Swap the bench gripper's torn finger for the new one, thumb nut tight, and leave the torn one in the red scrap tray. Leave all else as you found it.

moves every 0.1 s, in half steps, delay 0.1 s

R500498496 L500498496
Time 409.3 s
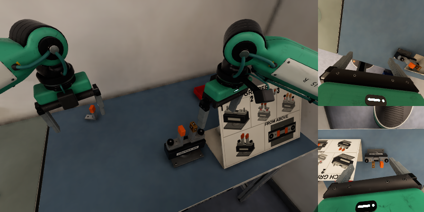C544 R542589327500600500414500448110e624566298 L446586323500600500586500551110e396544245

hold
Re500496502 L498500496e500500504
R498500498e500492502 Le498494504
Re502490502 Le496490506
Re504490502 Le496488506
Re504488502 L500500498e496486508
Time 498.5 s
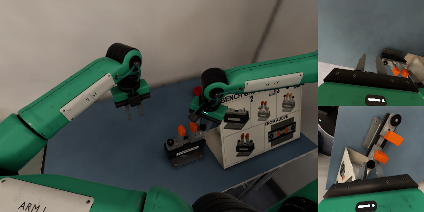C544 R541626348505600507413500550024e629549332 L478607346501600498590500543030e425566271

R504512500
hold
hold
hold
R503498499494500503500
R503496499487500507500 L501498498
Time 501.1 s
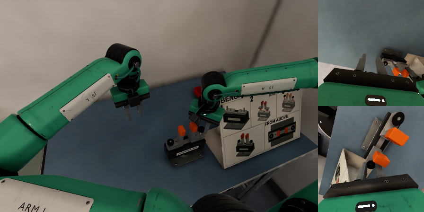C544 R541629349501600501413500549024e631553333 L478607346501600498590500543030e425566271

hold
hold
R503504499
R503508499
R504510497
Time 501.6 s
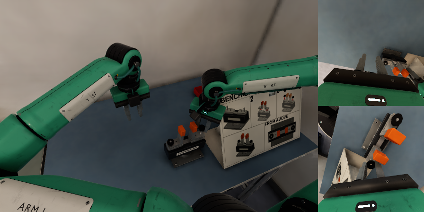C544 R542629348501600501413500549024e631554333 L478607346501600498590500543030e425566271

R502510496
R502510496
R501510498
R501512498
R502512496
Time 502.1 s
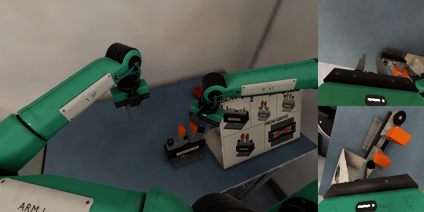C544 R542632348501600501413500549024e631556333 L478607346501600498590500543030e425566271

R502506496
hold
hold
R502502496505544494500e480486494
R502502496510588489500
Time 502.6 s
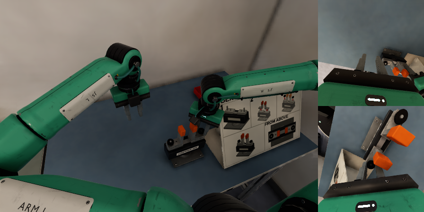C544 R542633348502600502420500560024e629554333 L478607346501600498590500543030e425566271

R502504496509604491500
R502504496504606497500
R502504496500606500500
R502502496500606500500e484496496
R504502497500606500500
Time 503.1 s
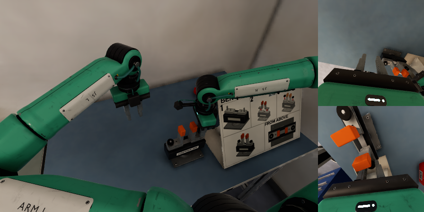C544 R542633349507600500506499600024e625551331 L478607346501600498590500543030e425566271

R504502497500598500510
R502502496499562497506
R502502496
hold
R504498497502494501500
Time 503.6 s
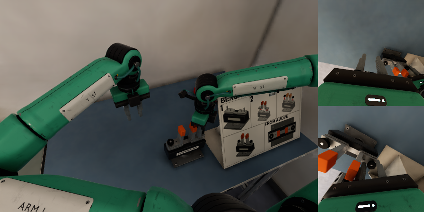C544 R542634349507600497551499586030e624550331 L478607346501600498590500543030e425566271

R504498497502456501500
R501496498500416500500
R500496496500398500500
R502498496500396500500
R504498497500396500500e502502501
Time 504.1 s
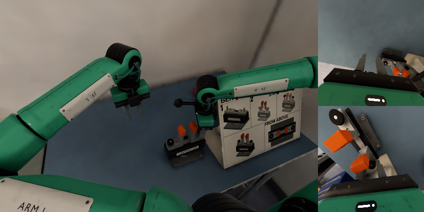C544 R542634349508600502481499598030e625552332 L478607346501600498590500543030e425566271

R502498496500394500500
R502496496500394500500
R502496496500404500470
R504498497500440500500
R504500497500480500500
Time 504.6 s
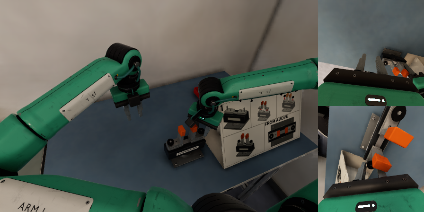C544 R542633348504600507413500550025e628553332 L478607346501600498590500543030e425566271

hold
R504500497500508500500
R502500496500544500500
R501500498500584500500
R503500499500602500500
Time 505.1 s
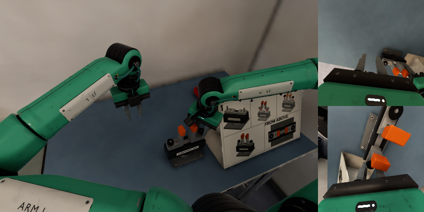C544 R542633348506600505433500574024e627552332 L478607346501600498590500543030e425566271

R504500497500606500500
R504502497500606500500
R504502497500606500500
R504502497500606500500e488494496
R504502497500598500510
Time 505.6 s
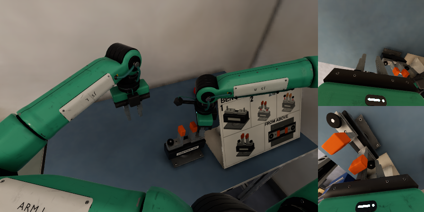C544 R541633349508600499526499597024e625551331 L478607346501600498590500543030e425566271

R505502496500560500506
R502498496500514500500
R501498498500460500500
R501498498500416500500
R502496496500398500500
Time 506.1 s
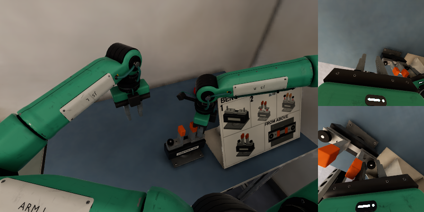C544 R542634349508600499521499598030e625551331 L478607346501600498590500543030e425566271

R502496496500394500500
R502498496500394500500
R502498496500396500500
R502498496500396500500e508502502
R504498497500402500470
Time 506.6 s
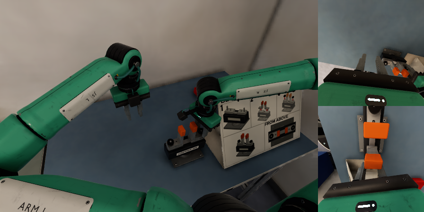C544 R542634348506600506429500570030e627553332 L478607346501600498590500543030e425566271

R504496497500438500500
hold
hold
R502498496500508500500
R502498496500546500500
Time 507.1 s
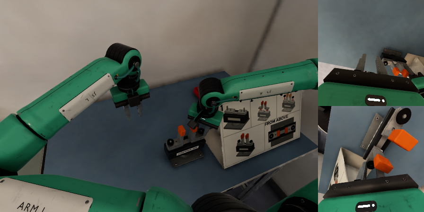C544 R542634348504600507413500550024e628553332 L478607346501600498590500543030e425566271

R502498496500584500500
R501500498500602500500
R504500497500606500500
R504500497500606500500
R504500497500604500500
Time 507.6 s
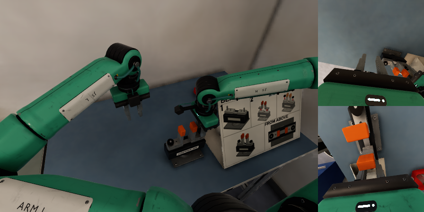C544 R541634349508600502486500599024e625552332 L478607346501600498590500543030e425566271

R504500497500606500500e491490495
R504500497500598500500
R505500496500560500500
R503500495500522500500
hold
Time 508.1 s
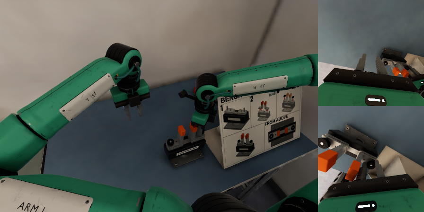C544 R541634349507600497551499586024e624550331 L478607346501600498590500543030e425566271

hold
R503500495500498500510
R503500495500498500506
hold
hold
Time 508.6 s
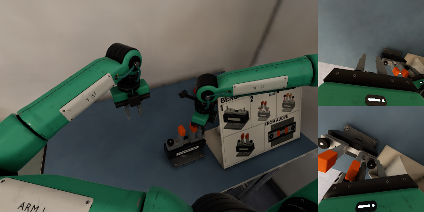C544 R542634349507600497551499586030e624550331 L478607346501600499590500543030e425566271

R501498498500492500500
R501498498500456500500
R502498496502416501500
R502498496502398501500
R504496497500396500500
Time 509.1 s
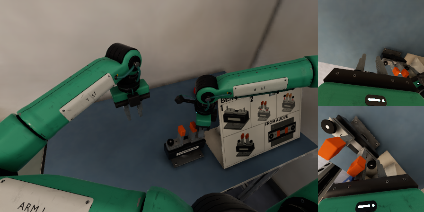C544 R542634348508600501500499600030e625551331 L478607346501600498590500543030e425566271

R504496497500396500500
R502498496500394500500
R502498496500394500500
R502498496501404498500
R502498496501440498500
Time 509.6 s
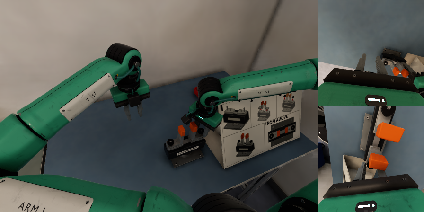C544 R542634348505600507418500557030e628553332 L478607346501600498590500543030e425566271

hold
hold
R501498498500500500470
hold
hold
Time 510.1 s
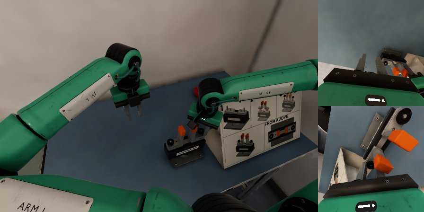C544 R542634348505600507412501548025e628554332 L478607346501600498590500543030e425566271

hold
R504498497500508500500
R504498497499546502500
R503498499499584502500
R503498499500602500500e480490494
R504498497502606501500
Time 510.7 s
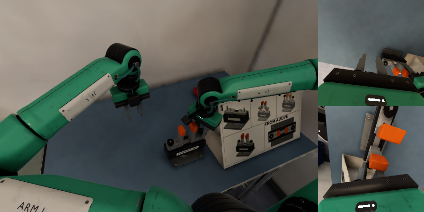C544 R541634348507600505440500580025e626552332 L478607346501600498590500543030e425566271

R504498497502606501500
R504498497500606500500
R504498497500604500500
R504498497500596500510
R505498496500560500505
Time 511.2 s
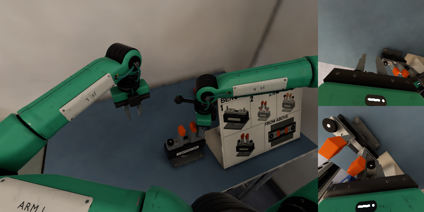C544 R541634349508600498534499594028e625551331 L478607346501600498590500543030e425566271

R504498497502516501500
R501498498502460501500
R501498498500416500500
R502498496501396498500
R503498495501394498500
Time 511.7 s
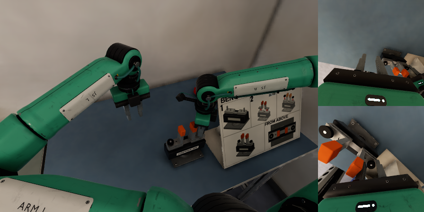C544 R542634349508600500511499599030e625552332 L478607346501600498590500543030e425566271

R503498495500396500500
R502498496500396500500
R502498496500396500500
R501498498500402500500e508504502
R503498499500438500500
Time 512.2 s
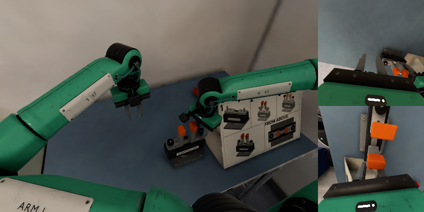C544 R542634348505600507423500563030e628553332 L478607346501600498590500543030e425566271

hold
R502498496
R502498496500500500470
hold
hold
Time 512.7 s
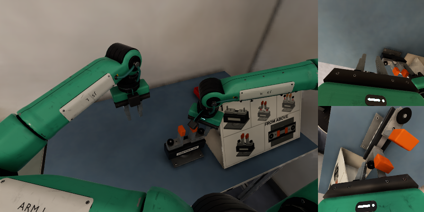C544 R542634348504600507412500548024e629553332 L478607346501600498590500543030e425566271

R502498496
R502498496500508500500
R502498496500546500500
R502498496500584500500
R502498496500602500500
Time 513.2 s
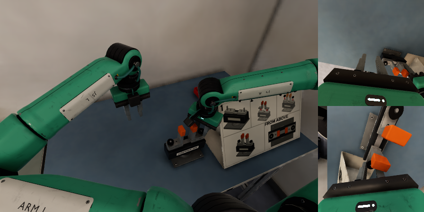C544 R542634349506600506433500574024e627553332 L478607346501600498590500543030e425566271

R502498496500606500500
R502498496500606500500
R504498497500604500500
R504498497500606500500e493492496
R504498497500598500510
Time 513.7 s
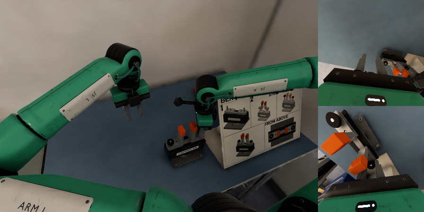C544 R542634349508600499526499597024e625551331 L478607346501600498590500543030e425566271

R502498496500560500506
R502498496500522500500
hold
R503498499502492501500
R502498496500454500500
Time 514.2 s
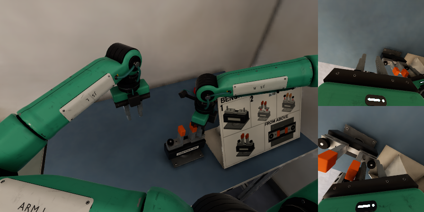C544 R542634349507600497549499587030e625551331 L478607346501600498590500543030e425566271

R502498496500416500500
R502498496500398500500
R502498496500396500500
R502498496500396500500
R502498496500396500500
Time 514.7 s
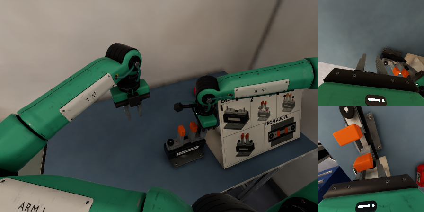C544 R542634348508600504462500592030e626553332 L478607346501600498590500543030e425566271

R502498496500394500500
R504498497500402500500
R504498497500440500500
hold
hold
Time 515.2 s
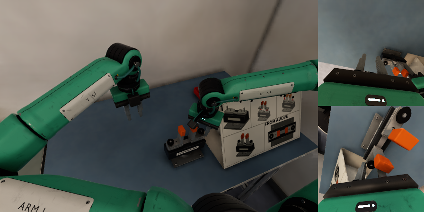C544 R542634348504600507413500549030e629554333 L478607346501600498590500543030e425566271

R501498498500500500470
hold
hold
hold
R502498496500508500500e490492497
R502498496500544500500e488492496
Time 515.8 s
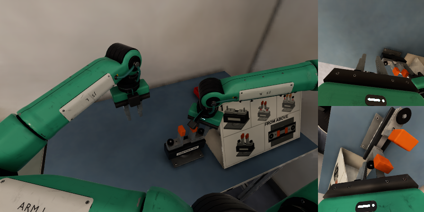C544 R542634348504600507413500549024e628553332 L478607346501600498590500543030e425566271

R502498496500584500500
R502498496500602500500
R504498497500606500500
R504498497500606500500
R504498497500604500500
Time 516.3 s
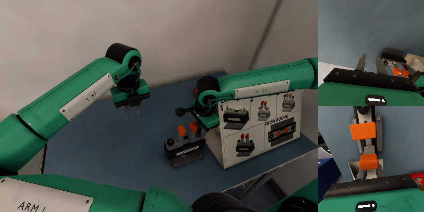C544 R541634349508600502477499597024e625552332 L478607346501600498590500543030e425566271

R504498497500604500500
R504498497500598500500
R504498497500562500500
R503498495
hold
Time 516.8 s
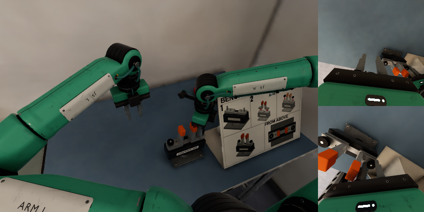C544 R541634349507600497551499586024e625551331 L478607346501600498590500543030e425566271

hold
R503498495499500502510
R503498495499500502506
hold
hold
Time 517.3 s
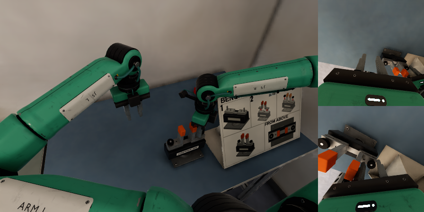C544 R542634349507600497551499586030e625551331 L478607346501600499590500543030e425566271

R501498498500476500500
R501498498500434500500e492500498
R502498496500404500500
R502498496500396500500
R502498496500394500500
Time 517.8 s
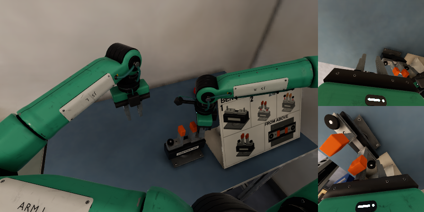C544 R542634348508600501491500600030e625552331 L478607346501600498590500543030e425566271

R504498497500394500500
R504498497500396500500
R502498496502396501500
R502498496502420501500
R502498496500462500500
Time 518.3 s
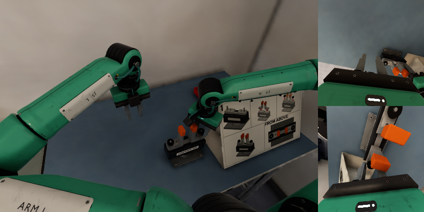C544 R542634348504600507415500552030e629554333 L478607346501600498590500543030e425566271

hold
hold
R501498498500500500470
hold
hold
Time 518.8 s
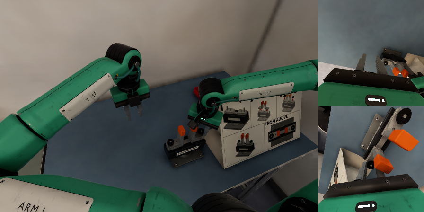C544 R542634348504600507412500548024e629554333 L478607346501600498590500543030e425566271

hold
R504498497500524500500
R504498497500568500500
R503498499500596500500
R504498497500604500500
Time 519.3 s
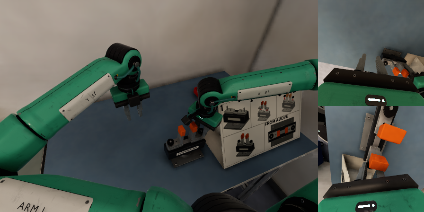C544 R541634348507600505440500580024e627554332 L478607346501600498590500543030e425566271

R504498497500606500500e482492495
R504498497500606500500
R504498497500606500500
R504498497500606500500
R505498496500580500510
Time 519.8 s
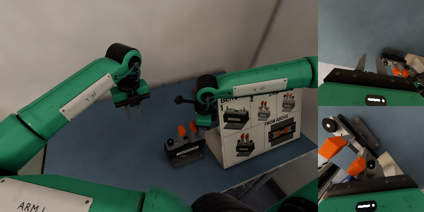C544 R541634349508600498536499593024e625552331 L478607346501600498590500543030e425566271

R505498496500538500506
hold
hold
R501498498500476500500
R499498497500434500500
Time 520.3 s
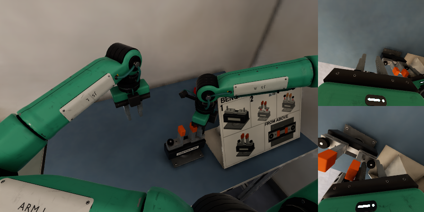C544 R542634349507600497545499589030e625551331 L478607346501600499590500543030e425566271

R500498496500404500500
R502500496500396500500
R504498497500396500500
R504498497500396500500
R502498496500396500500
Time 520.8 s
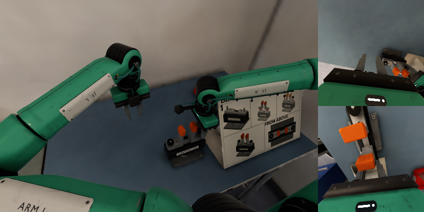C544 R542634348507600504453500588030e626554332 L478607346501600498590500543030e425566271

R502498496500394500500e508502502
R504498497500420500500
R502498496500462500500
R501498498500490500500
R501498498
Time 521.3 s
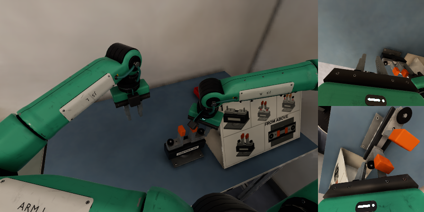C544 R542634348504600507412500548030e628554332 L478607346501600498590500543030e425566271

R502498496500502500470
hold
hold
hold
R502498496500524500500
R502498496500566500500
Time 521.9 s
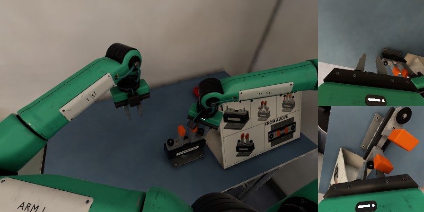C544 R542634348505600507414501551024e628554332 L478607346501600498590500543030e425566271

R502498496500594500500
R502498496502604501500
R504498497502606501500
R504498497500606500500
R504498497500606500500
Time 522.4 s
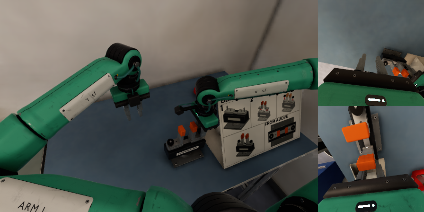C544 R541634349508600501486500599024e625553332 L478607346501600498590500543030e425566271

R504498497502606501500
R504498497500582500510
R503498495500540500506
hold
hold
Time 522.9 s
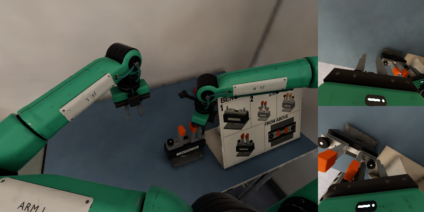C544 R542634348507600497551499586030e625552332 L478607346501600499590500543030e425566271

R501498498500476500500e492500498
R501498498500434500500
R501498498500406500500
R504498497500396500500
R505498496500394500500
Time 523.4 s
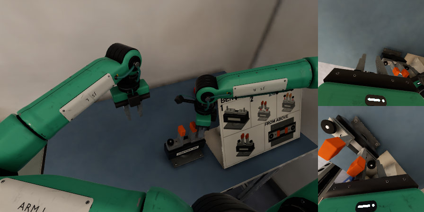C544 R541634349508600500501500600030e625553332 L478607346501600498590500543030e425566271

R502498496500394500500
R502498496500396500500
R502498496502396501500
R503498499502420501500
R503498499500462500500
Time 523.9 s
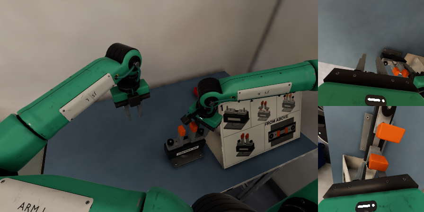C544 R542634348505600507417500556030e629555333 L478607346501600498590500543030e425566271

R502498496
hold
R502498496500500500470
R501498498
hold
